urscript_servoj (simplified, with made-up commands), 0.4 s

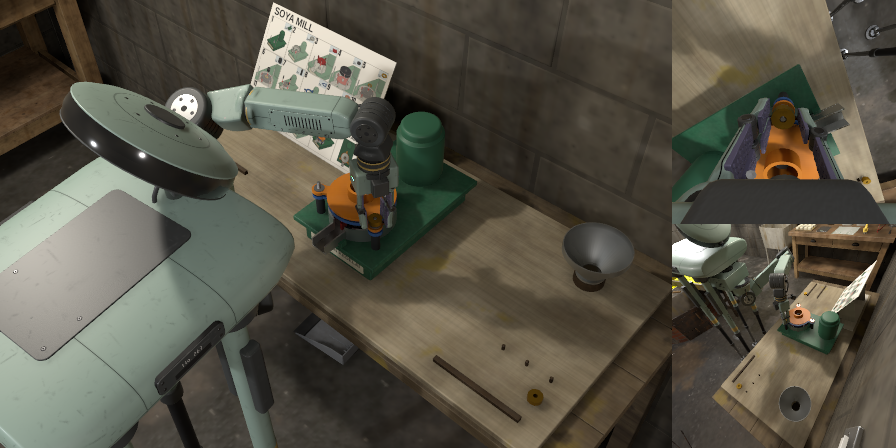R joints -59 112 66 126 58 95 -127, 556 -70 181, 0 0 -100, -81 59 0, 35. Torso joints 589. Base. Camera -312 -705 1285, 53 45 -72, 61 -79 -5
servoj([-1.0280, 1.9619, 1.1522, 2.1949, 1.0129, 1.6517, -2.2155])
rq_move(180)
set_torso([0.589])
set_base([0.000, 0.000, 0.0000])

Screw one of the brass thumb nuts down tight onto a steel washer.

servoj([-0.9689, 1.8407, 1.0995, 2.1997, 1.0745, 1.7669, -1.7326])
rq_move(254)
set_base([0.000, 0.000, -0.0002])
